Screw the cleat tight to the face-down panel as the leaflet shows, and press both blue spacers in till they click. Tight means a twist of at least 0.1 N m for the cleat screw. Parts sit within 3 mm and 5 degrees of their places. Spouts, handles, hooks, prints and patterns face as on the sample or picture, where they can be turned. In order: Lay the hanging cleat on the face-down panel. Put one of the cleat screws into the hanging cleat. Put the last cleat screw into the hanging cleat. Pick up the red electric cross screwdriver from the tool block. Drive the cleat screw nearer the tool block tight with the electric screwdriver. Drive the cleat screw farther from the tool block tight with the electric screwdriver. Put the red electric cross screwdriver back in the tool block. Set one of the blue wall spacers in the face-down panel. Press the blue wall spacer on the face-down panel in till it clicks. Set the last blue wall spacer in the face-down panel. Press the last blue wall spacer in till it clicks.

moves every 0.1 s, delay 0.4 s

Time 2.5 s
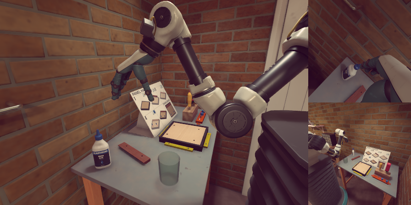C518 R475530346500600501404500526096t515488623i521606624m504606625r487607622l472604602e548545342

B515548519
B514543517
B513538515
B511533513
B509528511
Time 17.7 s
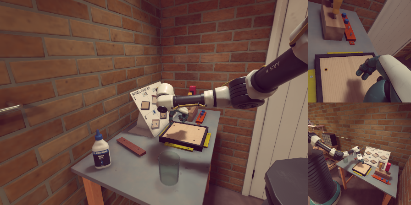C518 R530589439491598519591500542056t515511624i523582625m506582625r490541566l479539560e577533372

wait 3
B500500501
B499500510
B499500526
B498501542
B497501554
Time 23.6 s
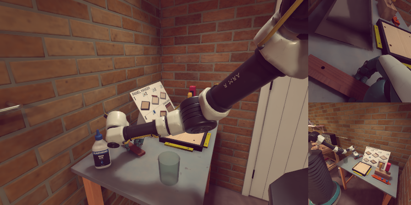C518 R470608413485598514570500572035t515521624i524571625m506571625r490540560l479540554e532545354

R498461497501498500500
R494450492500495500500r500501498
R488446486500490500500
R481447480500485500500
R476450476500482500500
R474452474500481500500
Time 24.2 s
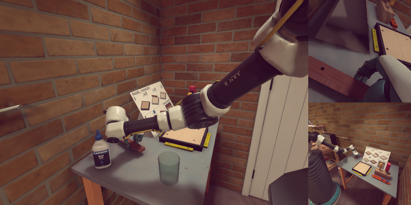C518 R469596412484598515568500574035t515521624i524571625m506571625r490542557l478541552e536539361

R474453474500480500500
R473453474499480500500
R474454474500480500500
R474456474500480500500
R477461472500480500500
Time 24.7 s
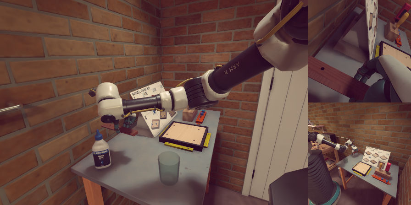C518 R459574401481598510546500589035t515521624i524571625m506571625r490542556l478541551e537529369

R479468471500480500500
R482476470500480500500
R485483469500480500500
R489491468500480500500
R491498467500480500500
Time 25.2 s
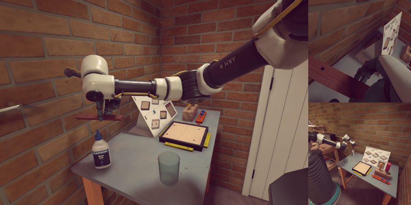C518 R445552386479598503510500600035t515521624i524571625m506571625r490542556l478541551e531527369

R494506466500479500500
R497513464500479500500
R500519464500480500500
R502524462499480500500
R503526462500480500500
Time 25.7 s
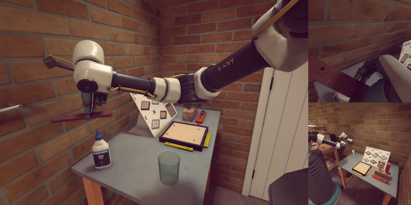C518 R440548372480598496478499598035t515521624i524571625m506571625r490542556l478541551e531531366

R503528462500480500500
R503529462500480501500
R503528462499480501500
R503525466500482500500
R502519472500486500500
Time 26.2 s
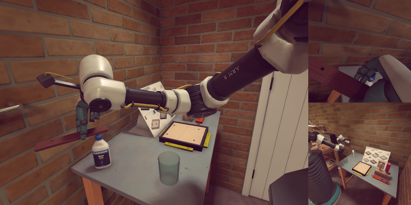C518 R442561352483598489443499582035t515521624i524571625m506571625r490542556l478541551e537541360

R502512481500491500500
R501505491
hold
hold
hold
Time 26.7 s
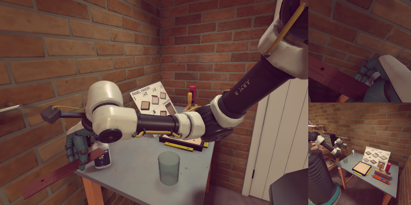C518 R443573338486598485423499564035t515521624i524571625m506571625r490542556l478541551e543552350

R500498499500499500500
hold
B498499499
B495496497
B491493495
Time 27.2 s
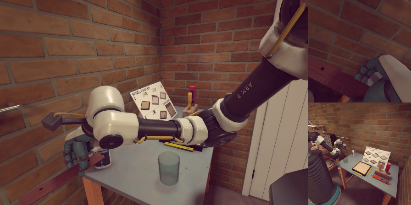C518 R444574337487598484422499563035t515521624i524571625m506571625r490542556l478541551e544552349

B488490493
B484488491
Rt503521495m500491497r500501499 B481486490
B477483488
B475481486
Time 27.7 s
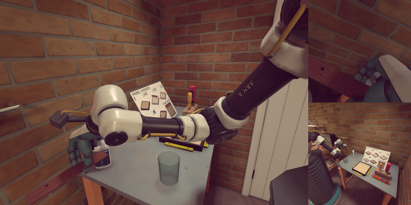C518 R447574342487598485423500563035t515521624i524571625m506571625r490542556l478541551e548552354

B472479484
B470478483
B468476482
B466474481
B464473480
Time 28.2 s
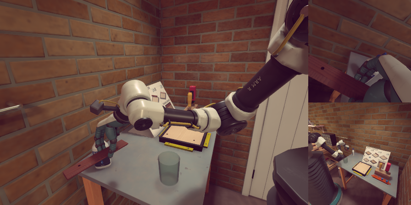C518 R462574360486598485426500567035t516521624i524571625m507571625r490543556l478541551e563552367

B463473480
B462472479
B462472478
B462472479
B462472479
